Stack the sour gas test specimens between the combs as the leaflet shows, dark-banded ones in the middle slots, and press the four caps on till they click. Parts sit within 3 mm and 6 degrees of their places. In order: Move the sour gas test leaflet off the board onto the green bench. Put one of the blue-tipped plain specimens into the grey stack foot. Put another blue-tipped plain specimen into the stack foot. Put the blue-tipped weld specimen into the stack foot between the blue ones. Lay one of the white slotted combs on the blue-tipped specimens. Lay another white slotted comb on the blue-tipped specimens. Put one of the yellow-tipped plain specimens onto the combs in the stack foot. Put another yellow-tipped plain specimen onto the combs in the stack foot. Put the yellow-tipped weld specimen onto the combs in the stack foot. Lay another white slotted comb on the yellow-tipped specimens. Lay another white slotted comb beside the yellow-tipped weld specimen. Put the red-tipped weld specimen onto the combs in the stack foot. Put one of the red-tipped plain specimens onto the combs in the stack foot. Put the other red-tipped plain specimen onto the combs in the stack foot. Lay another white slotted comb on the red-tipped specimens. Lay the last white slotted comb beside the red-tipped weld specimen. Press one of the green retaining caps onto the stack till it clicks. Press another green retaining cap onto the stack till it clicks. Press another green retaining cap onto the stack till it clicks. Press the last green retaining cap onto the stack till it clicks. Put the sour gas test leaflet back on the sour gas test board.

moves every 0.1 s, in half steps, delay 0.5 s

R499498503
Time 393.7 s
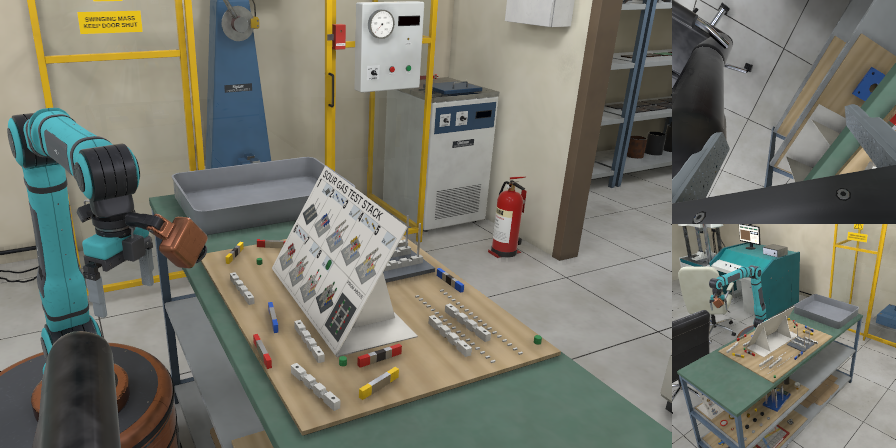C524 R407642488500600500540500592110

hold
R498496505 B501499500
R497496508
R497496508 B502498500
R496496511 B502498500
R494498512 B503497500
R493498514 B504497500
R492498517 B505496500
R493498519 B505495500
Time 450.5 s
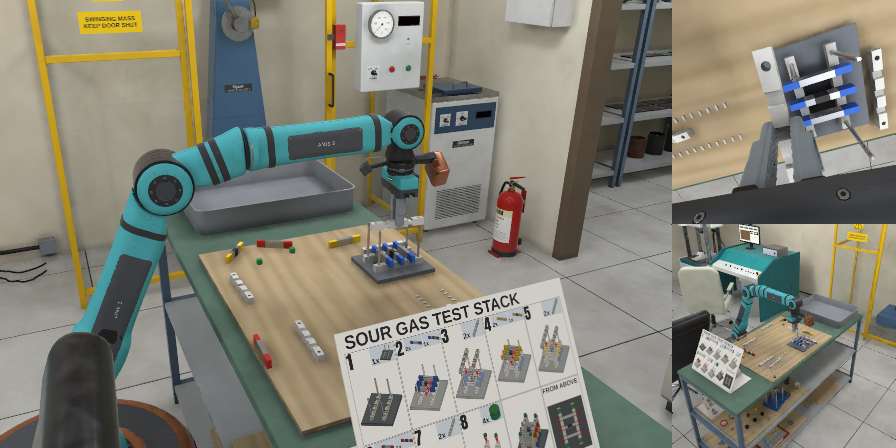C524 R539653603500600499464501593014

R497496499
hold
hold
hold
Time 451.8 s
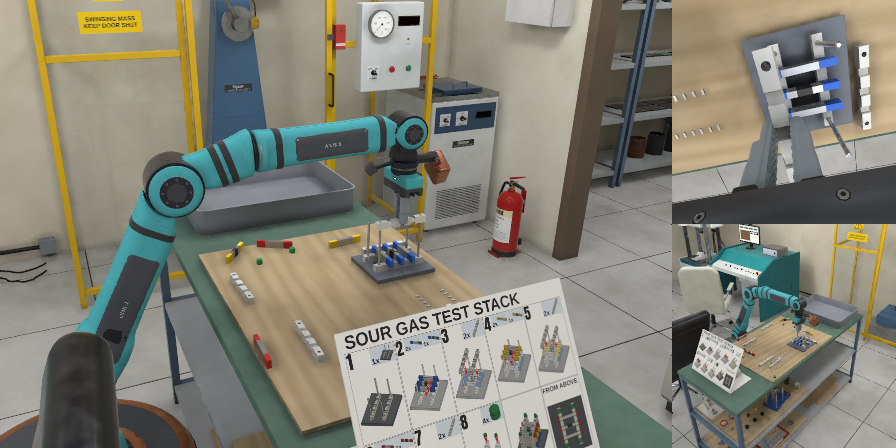C524 R541655608500600500458500591014

R498514501
R497524499
R497534499
R497546499
R497554499
R497560499
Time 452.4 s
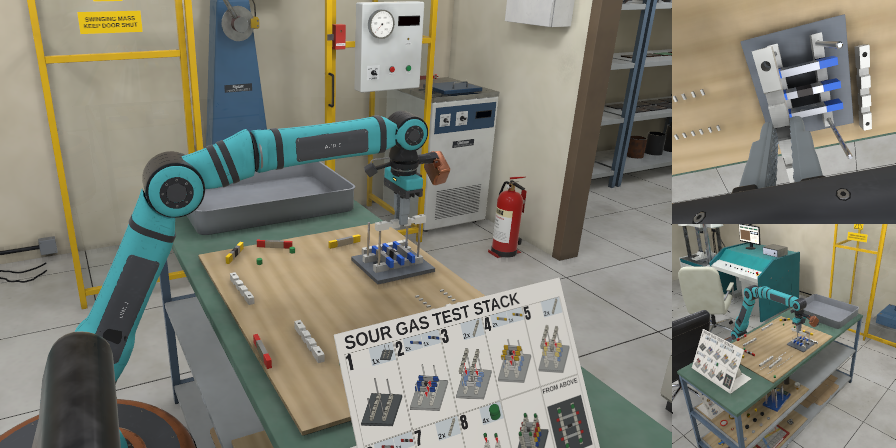C524 R541656609500600500458500591014

R497560499
R497558499
R497554499
R497544499
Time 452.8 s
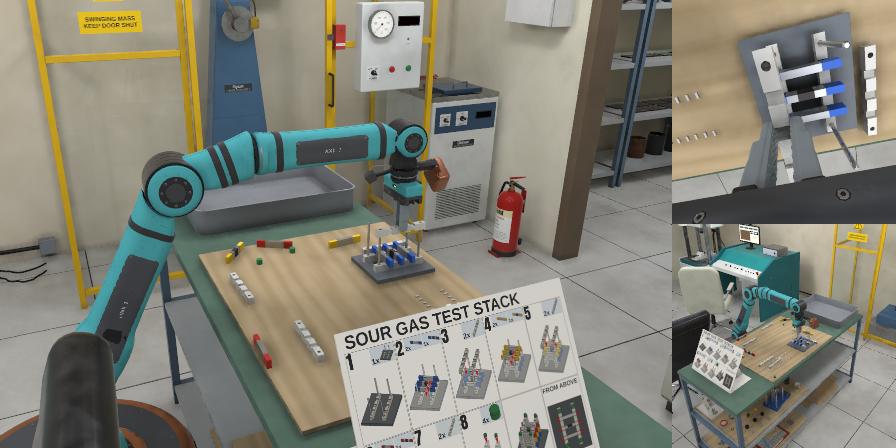C524 R541661609500600500458500591014

R497532499
hold
hold
hold
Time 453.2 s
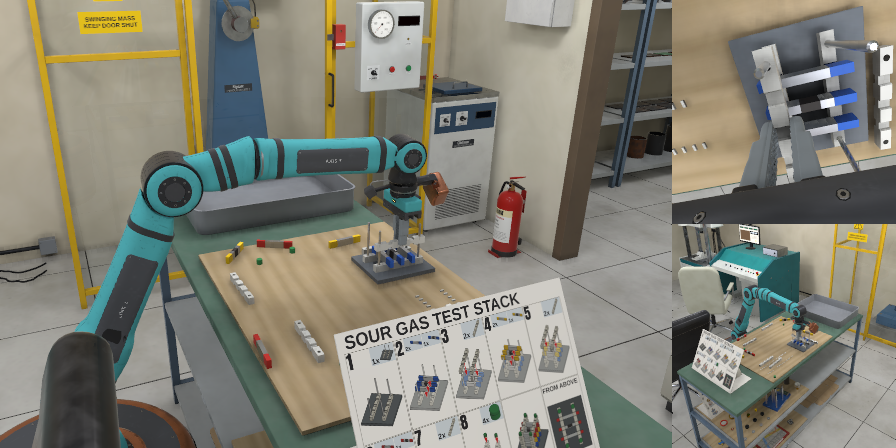C524 R541671609500600500458500591014

hold
hold
R497498499
R497500499
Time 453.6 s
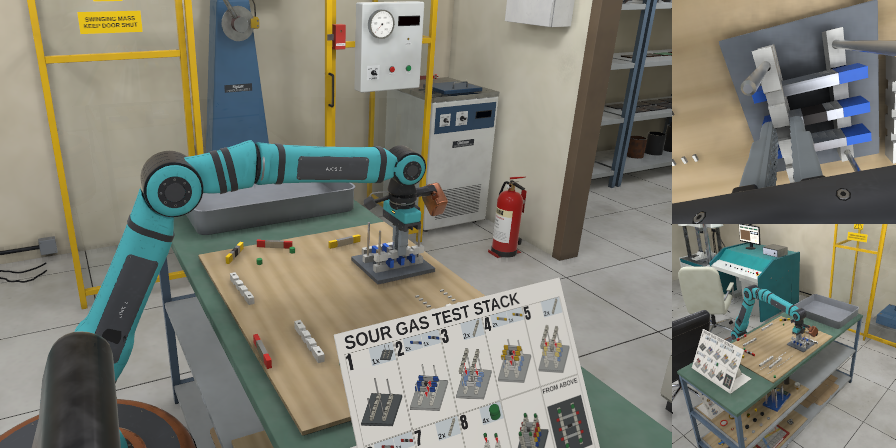C524 R541677609500600500458500591014

hold
hold
R497500499500500500511
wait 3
R497486499
R497472499
R495462509
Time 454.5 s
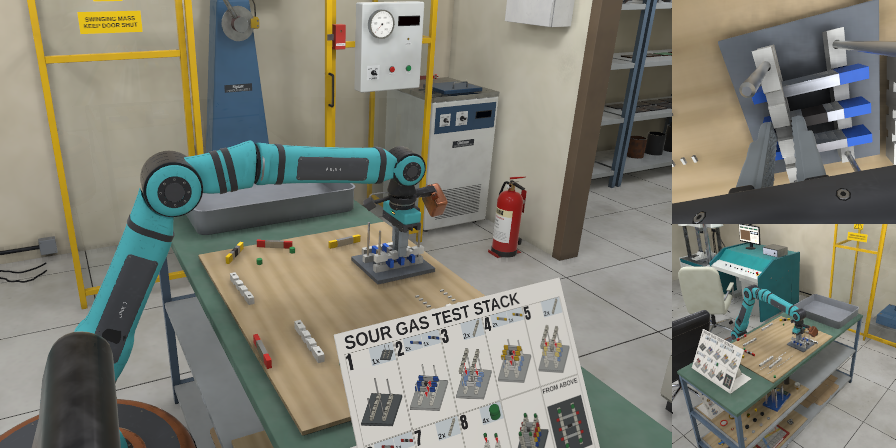C524 R541678609500600500458500591025

R491464522
R485472547
R478484575
R472492600500500500495
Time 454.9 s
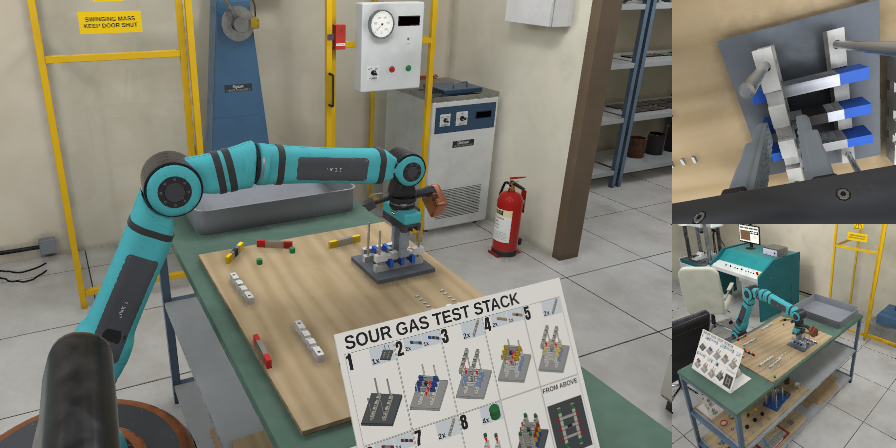C524 R541677609500600500458500591025

R467496617
R465498618
R468502606
R474512581
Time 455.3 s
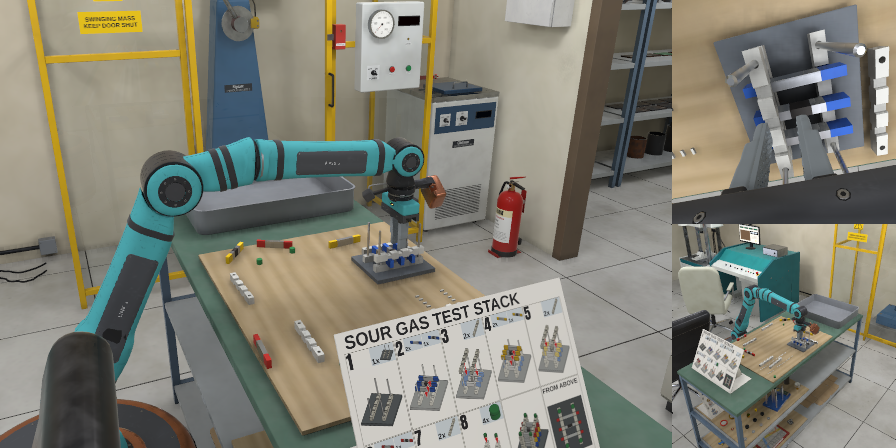C524 R540673613500600500458500591025

R484524554
R490526529
R493518514
hold
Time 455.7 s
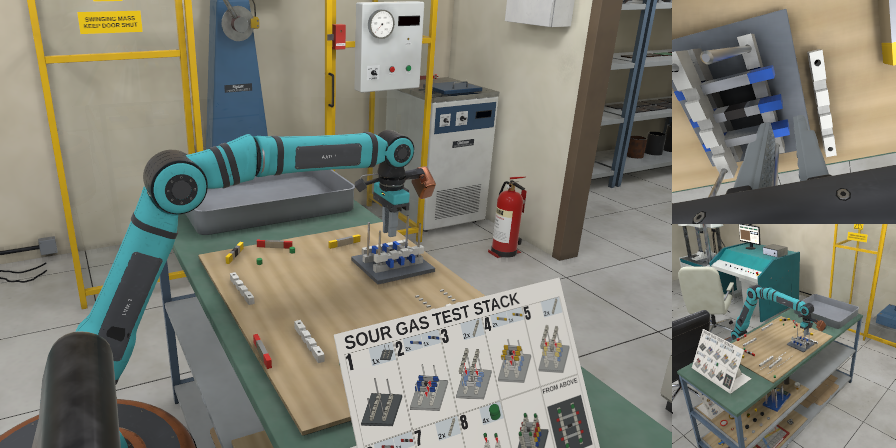C524 R535672630500600500458500591020

hold
R497498499
hold
hold
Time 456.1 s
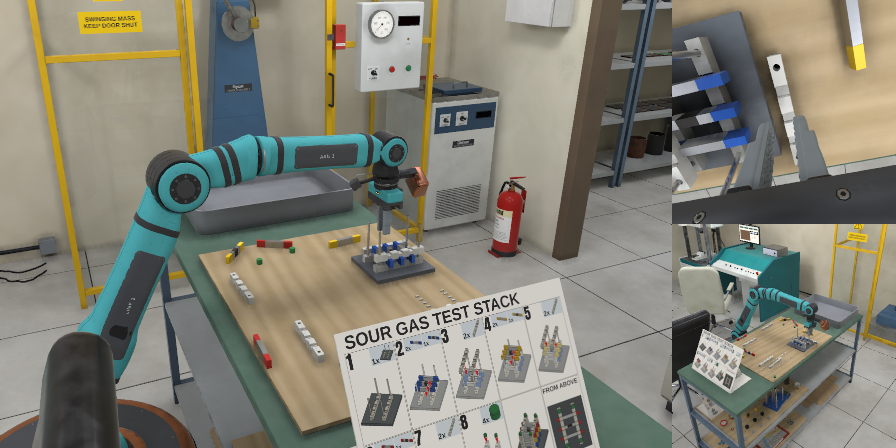C524 R533676639500600500458500591020

R499512498
R497526499
R497544499
R497550499
R497546499
R497538499
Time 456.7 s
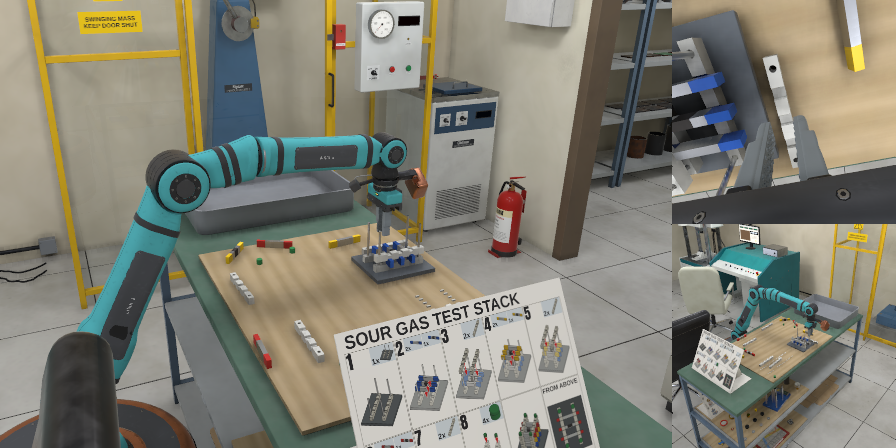C524 R532677640500600500458500591020

R497522499501498497500
hold
hold
R497498499500500500500
